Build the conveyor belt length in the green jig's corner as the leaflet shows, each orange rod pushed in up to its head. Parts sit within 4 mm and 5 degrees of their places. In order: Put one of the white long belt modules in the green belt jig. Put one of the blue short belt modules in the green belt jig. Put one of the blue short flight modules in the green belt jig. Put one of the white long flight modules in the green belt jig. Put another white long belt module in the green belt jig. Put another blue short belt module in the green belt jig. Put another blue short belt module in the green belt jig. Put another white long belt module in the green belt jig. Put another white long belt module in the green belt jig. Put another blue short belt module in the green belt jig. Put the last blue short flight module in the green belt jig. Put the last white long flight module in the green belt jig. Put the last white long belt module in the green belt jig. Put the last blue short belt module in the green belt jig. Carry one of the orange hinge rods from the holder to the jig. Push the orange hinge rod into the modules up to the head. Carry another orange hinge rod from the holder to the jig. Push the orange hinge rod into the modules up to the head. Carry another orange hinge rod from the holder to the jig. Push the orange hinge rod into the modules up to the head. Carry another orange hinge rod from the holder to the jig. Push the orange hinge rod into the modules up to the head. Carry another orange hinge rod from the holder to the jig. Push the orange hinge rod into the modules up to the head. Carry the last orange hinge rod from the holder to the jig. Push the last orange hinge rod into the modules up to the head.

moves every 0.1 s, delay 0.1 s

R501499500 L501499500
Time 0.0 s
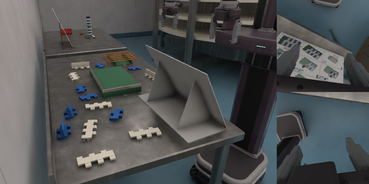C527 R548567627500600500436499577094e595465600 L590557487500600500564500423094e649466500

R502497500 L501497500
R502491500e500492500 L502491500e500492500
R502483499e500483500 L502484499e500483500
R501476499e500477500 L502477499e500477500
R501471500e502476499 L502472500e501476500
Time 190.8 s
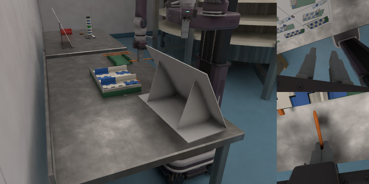C527 R500610574500600500462500592005e510484584 L552557508500600501513499599030e571436525

R508517488
R512527481
R512531477
R508528481
R501520488
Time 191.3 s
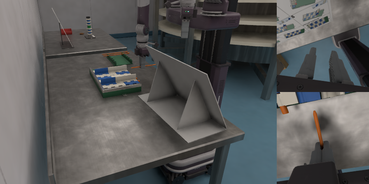C527 R504620567500600500462500592005e512494577 L552557508500600501512499599030e571436525

R496510494
R493503497
R491499497
R491499497
hold
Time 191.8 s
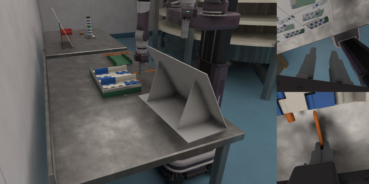C527 R502626563500600500462500592005e512501575 L552557508500600501513499599030e571435525

hold
hold
R495499499
R490499497
R487499496
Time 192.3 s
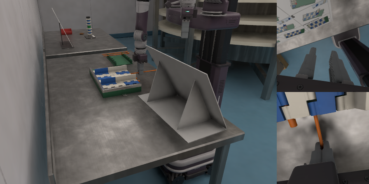C527 R500626562500600500461500592005e511501575 L552557508500600501512499599030e571435525

R487499495
R488499495
R488499495
R488499496
R488499496
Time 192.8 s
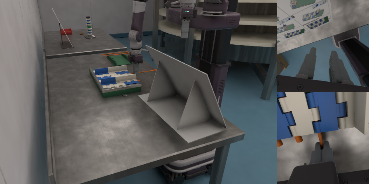C527 R493626559500600500462500592005e509503576 L552557508500600501513499599030e571435525

R493499498
R498499500500500500518
hold
hold
hold
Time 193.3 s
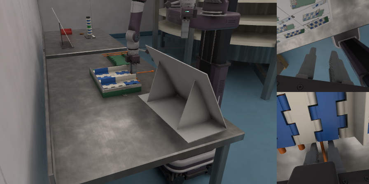C527 R490626558500600500462500592023e507503576 L552557508500600501513499599030e571435525

R502499502
R511499505
R523500510
R542500518
R558499525
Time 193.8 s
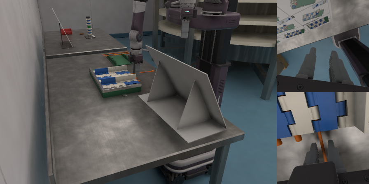C527 R496626560500600500462500592023e509502576 L552557508500600501512499599030e571435525

R566499529
R564499529
R550500523
R534500516500500499477
R517500508
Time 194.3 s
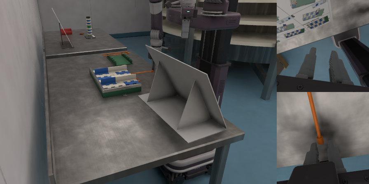C527 R524626572499600500462500592023e524499571 L553557508500600501512499599030e571436525

hold
hold
R499500501500500500500
R493500498
R487499495
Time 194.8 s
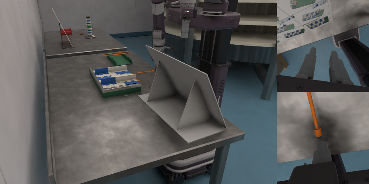C527 R528626574500600500462500592000e526499570 L552557508500600501513499599030e571436525

R484499494
R485499494
R486500495
R487500495
R486499494
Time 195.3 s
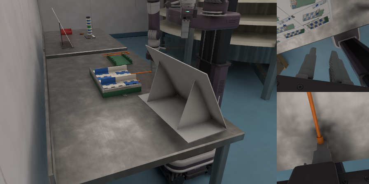C527 R521626571500600500462500592000e521499572 L552557508500600501513499599030e571436525

R486499494
R486499495
R486500495
R487500495
R487499495
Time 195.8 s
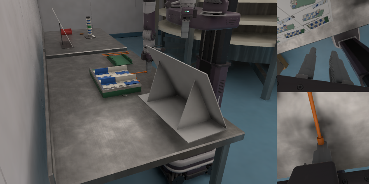C527 R512626567500600500462500592000e517499573 L552557508500600501512499599030e571436525

R487498495
R487499495
R486500495
R486500496
R486499495
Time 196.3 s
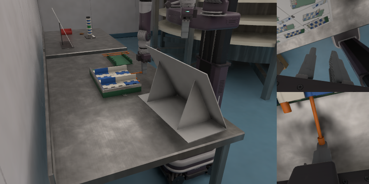C527 R505626564500600500462500592000e514500574 L552557508500600501512499599030e571436525

R487499495
R487499495
R486499495
R486499495
R487499495
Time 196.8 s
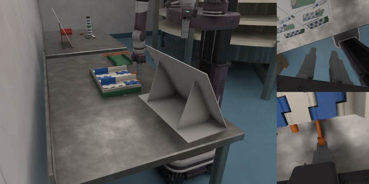C527 R498626561500600500462500592000e511501575 L552557508500600501513499599030e571435525

R486499494
R487499495
R488499496
R491499497
R495499499
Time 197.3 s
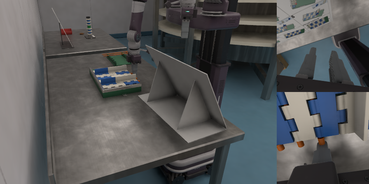C527 R491626558500600500462500592000e508503576 L552557508500600501513499599030e571435525

R498499500
hold
hold
R504493502
R509484504
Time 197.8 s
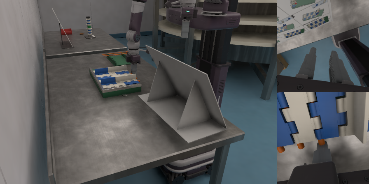C527 R490626558500600501462500592000e508504577 L552557508500600501512499599030e571436525

R512470508
R508459512500500500510
R497463526500500500506
R485475542
R476489553500500499506
